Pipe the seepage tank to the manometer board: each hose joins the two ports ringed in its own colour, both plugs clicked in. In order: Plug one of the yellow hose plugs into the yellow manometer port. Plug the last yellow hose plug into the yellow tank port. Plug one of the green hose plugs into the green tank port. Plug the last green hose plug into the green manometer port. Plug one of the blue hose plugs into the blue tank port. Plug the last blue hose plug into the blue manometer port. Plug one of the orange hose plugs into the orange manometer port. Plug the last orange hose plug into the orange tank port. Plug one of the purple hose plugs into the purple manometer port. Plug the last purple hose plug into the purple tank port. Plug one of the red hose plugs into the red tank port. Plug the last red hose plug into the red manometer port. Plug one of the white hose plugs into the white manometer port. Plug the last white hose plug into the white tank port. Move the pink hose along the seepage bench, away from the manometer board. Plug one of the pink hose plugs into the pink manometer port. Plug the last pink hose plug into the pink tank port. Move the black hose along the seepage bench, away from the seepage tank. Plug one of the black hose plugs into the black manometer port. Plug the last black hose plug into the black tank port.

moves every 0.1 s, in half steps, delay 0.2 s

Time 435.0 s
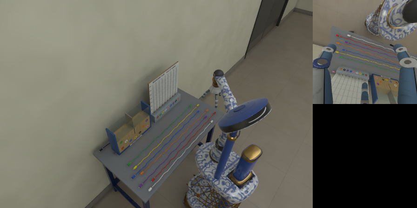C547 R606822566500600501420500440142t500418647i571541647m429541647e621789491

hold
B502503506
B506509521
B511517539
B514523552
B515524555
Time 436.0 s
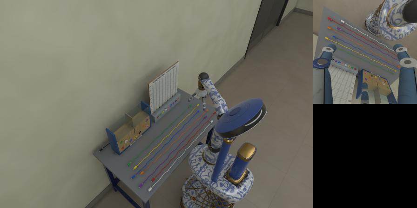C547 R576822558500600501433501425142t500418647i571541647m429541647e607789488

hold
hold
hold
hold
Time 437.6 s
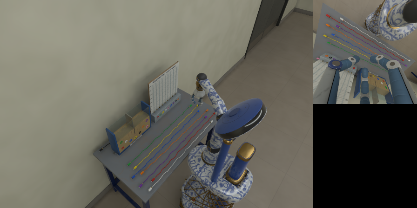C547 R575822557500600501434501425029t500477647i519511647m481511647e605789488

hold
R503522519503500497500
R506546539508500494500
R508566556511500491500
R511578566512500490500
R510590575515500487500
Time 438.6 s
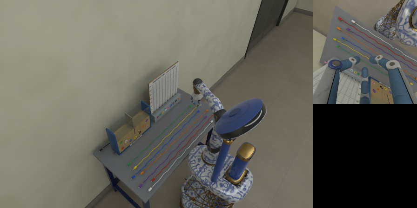C547 R578845577511599512435517426027t500479647i518511647m482511647e601789494

R508604584520500486500
R507604583520500486500
R508604582518500487500
R507604583518500487500
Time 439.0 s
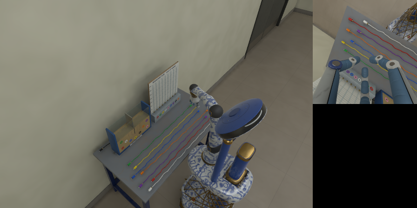C547 R580867595521595523438531428027t500479647i518511647m482511647e594791506

R507604583518500485500
R507604583518500485500
R508604582518500487500
R508600582518498487500
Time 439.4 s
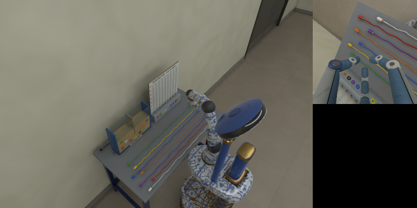C547 R582889613531589534441546433027t500479647i518511647m482511647e584798522

R509596579518498487500
R510588575517500489500
R514576569515500490500
R517562561512498493500
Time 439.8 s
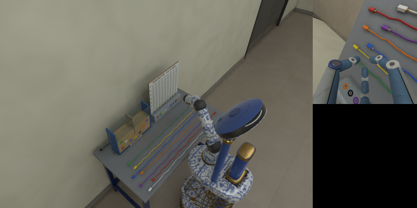C547 R584910630539581543447558439027t500479647i518511647m482511647e572812539

R519548554509498495500
R519538544
R517530533503500497500
R511516517
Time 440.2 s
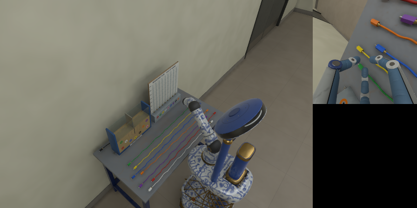C547 R588924644543575549451566443027t500479647i518511647m482511647e566827549

R504506507
hold
hold
R500500500
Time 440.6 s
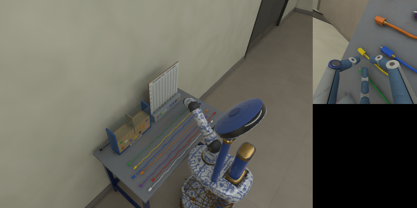C547 R590928648544574550451567444027t500479647i518511647m482511647e566832553

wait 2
R514514517
R528528534
R532536536
R525536526501498502500
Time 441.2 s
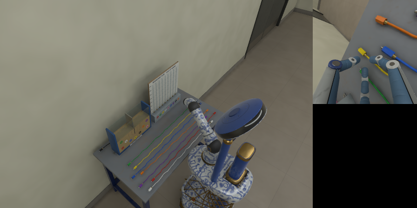C547 R591929650544574550451567444027t500479647i518511647m482511647e567833554

R512534514
R505530506
R501516502
Ri501503501m499503501
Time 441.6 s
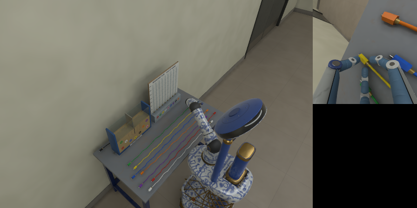C547 R597937656544574551451567444025t500479647i518509646m482509646e570842560

R501508502i502505502m498505502
Ri502506502m498506502
Rt500502500i490497501m510497501
Ri483494497m517494497
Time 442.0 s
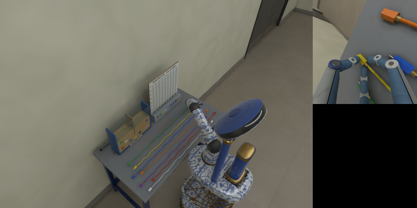C547 R596938656544574551452567444023t500479647i517507645m483507645e570842560

Ri485496497m515495497
Ri493501499m507501499
Rt500502500i493503499m507503499
Rm506503499
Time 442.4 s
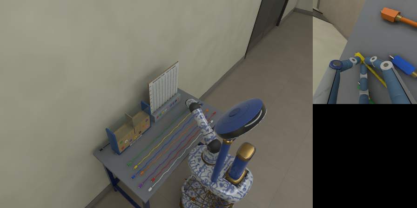C547 R597939656544574551452567444011t500480647i510502646m490502646e570842560

Ri494503499
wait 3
R499486498
R497464497500496500500
R491438489500486497500t500499500i493500498m507500498
R482420481502478496500i490497497m510497497
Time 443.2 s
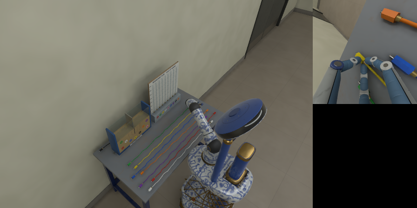C547 R596937656543574551452567444011t500482647i510504648m490505648e570839559

R475408476502472496500i488496496m512496496
R470402470503464495500i486496495m513495495
R458410459505462493500m514496495
R442422449505460491500
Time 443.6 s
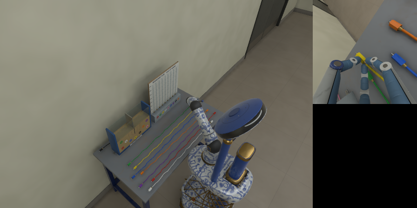C547 R593922653537573558462569438011t500481647i510504649m490504649e570827552

R430434444507460489500
R424446441507460489500
R419456440504460489500
R416464440502460490500
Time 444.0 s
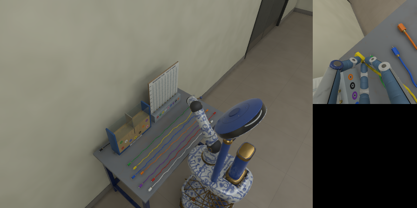C547 R581905643522568570486573433010t500480647i510502649m491503649e566813535

R416476440501460494500e448498419
R413488440499458496500e459500430
R416496440497458497500e474498441
R419506443496458498500e483498454
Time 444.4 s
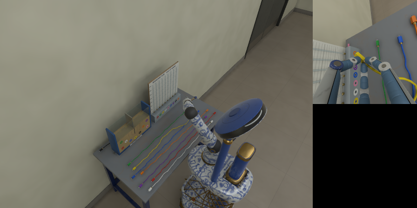C547 R560897628502566575513574434010t500481647i510502649m491503649e552810512

R423524442493456501500
R430540444490458503500
R433548444488458505500
R436554449488458505500
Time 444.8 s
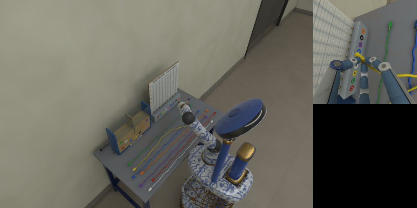C547 R544899617482568571531573439010t500481647i510502649m491503649e549810506

R443566469490460506500
R454576494490466506500
R465576514491472505500
R474564522494478502500
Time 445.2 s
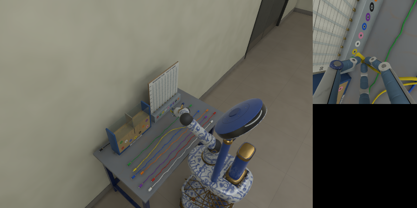C547 R530910607460572557547570446010t500481647i510502649m491503649e545815508

R476548525497484503500
R478532524497490503500
R486516514
R494506505
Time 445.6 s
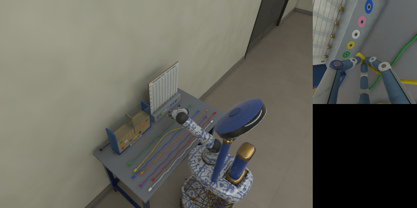C547 R522925611449573546555568452010t500481647i510502649m491503649e540828522

hold
hold
hold
hold
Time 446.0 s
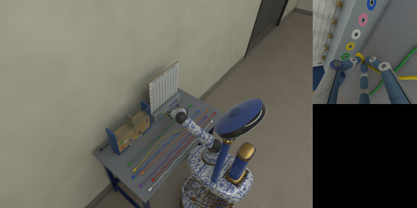C547 R521926612449573545555568452010t500481647i510502649m491503649e539828522

hold
R494496508501506502500
R486494514504510505500
R482492515504510505500
R483492514504510505500
R488496510
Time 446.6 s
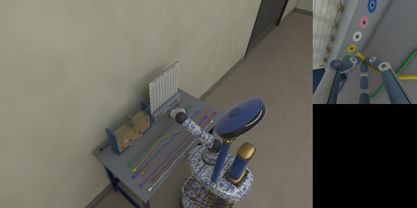C547 R519925614449571548551570450010t500481647i510502649m491503649e539829522

R494500508
R494500508
R492498506
R492498506
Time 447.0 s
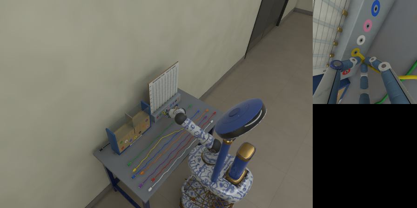C547 R516924616450570551549571449010t500481647i510502649m491503649e538830522

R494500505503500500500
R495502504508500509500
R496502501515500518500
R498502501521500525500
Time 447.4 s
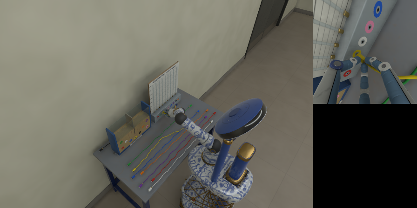C547 R515924617450570551549572450010t500481647i510503649m491503650e538830522

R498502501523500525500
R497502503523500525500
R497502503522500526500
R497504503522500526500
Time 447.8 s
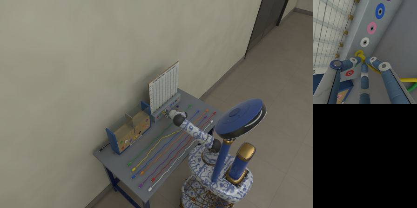C547 R515924617440552560535585461011t500480647i510503649m492505650e533838522

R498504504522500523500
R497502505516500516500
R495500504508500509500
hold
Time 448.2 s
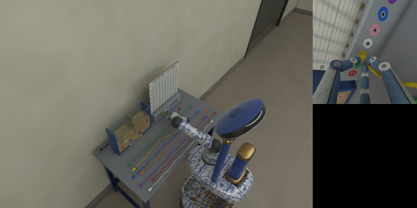C547 R515924617433535566522594473011t500480647i510503649m492505650e531845525

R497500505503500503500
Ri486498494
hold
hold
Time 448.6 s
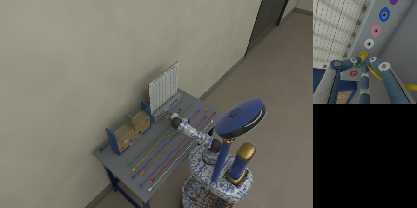C547 R515924617432530567519595476011t500480647i510503649m492505650e531847526

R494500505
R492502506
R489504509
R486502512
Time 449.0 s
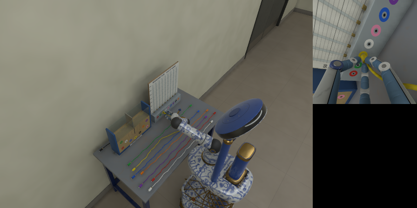C547 R515925617432530567518595476011t500480647i510503649m492505650e531848526

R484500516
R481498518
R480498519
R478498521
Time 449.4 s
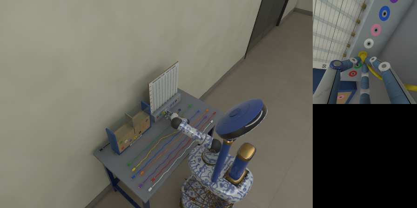C547 R515925617432530567519595476011t500480647i510503649m492505649e531848526

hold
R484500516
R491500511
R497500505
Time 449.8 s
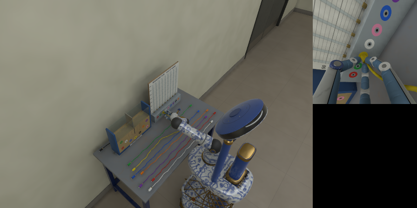C547 R514925618432530567519595476011t500480647i510503649m492505649e531848526

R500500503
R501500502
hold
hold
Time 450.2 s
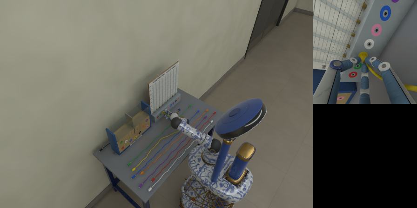C547 R514925618432529567518595477011t500480647i510502649m491505649e531848526

R514492488t500506500i501504497m499501497
R528484474t500500499i508509496m491506496
R537468456500496500500t500497499i512511496m487509495
R529458442499490498500t500495500i510508499m489507499
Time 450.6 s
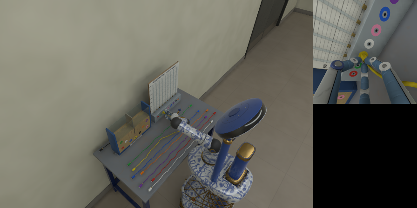C547 R517924615432529567518596477010t500483647i510505646m491505647e531847525

R496470423497478497500i504502501m495503501
R462488404497464497500m500500502
R441498395499456496500
R436500392502454493500i499499501
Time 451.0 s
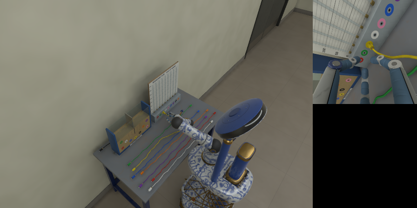C547 R518918602425531559522595478029t500479647i519512646m480512646e531841521

R435500388501452492500
R436500389501452492500
R435498388502452490500
R435498388504452489500
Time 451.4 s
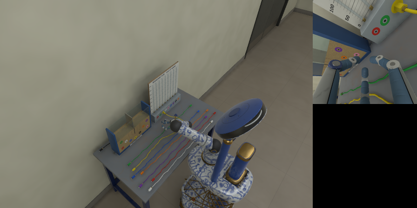C547 R504918578412535533533594487027t500478647i519511647m482511647e529839511

R435498388505452488500
R436498389510454487500e497490427
R436496389510454487500e500490422
R436498386510454487500
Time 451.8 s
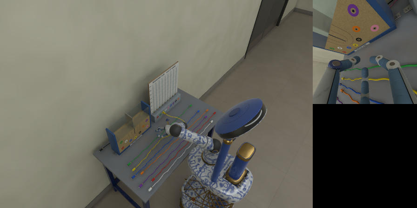C547 R491918554410542504543590504027t500478647i518511647m482511647e527836498

R435498388508454485500
R436496392510456484500
R436496392509458482500e511494436
R433496389506458479500e510500440
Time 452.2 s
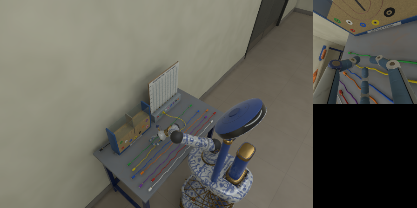C547 R477918529418553478547584525027t500478647i518511647m482511647e528833482

R435498390506460479500e507508450
R438500398506462479500
R443506410505468481500
R447516421503474485500
